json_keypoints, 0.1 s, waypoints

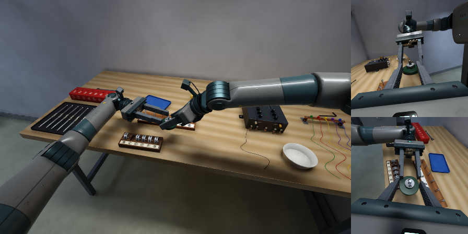R 640 28 120, 38 60 -71, 84 -54 -1, 69. L 655 53 130, -42 -91 -1, -91 42 0, 47. Camera 142 0 554, 77 0 -64, 0 -100 0
{"right": {"points": [594.4, -44.0, 205.3, 602.2, 51.7, 120.7, 677.3, 3.6, 120.1]}, "left": {"points": [705.0, 161.7, 130.7, 624.2, 66.8, 129.6, 684.8, 38.8, 129.7]}}

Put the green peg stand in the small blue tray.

{"right": {"points": [657.1, -33.2, 199.9, 679.2, 57.3, 114.9, 739.7, 9.3, 114.7]}, "left": {"points": [719.0, 209.3, 161.8, 631.7, 120.3, 141.6, 702.5, 85.7, 141.5]}}
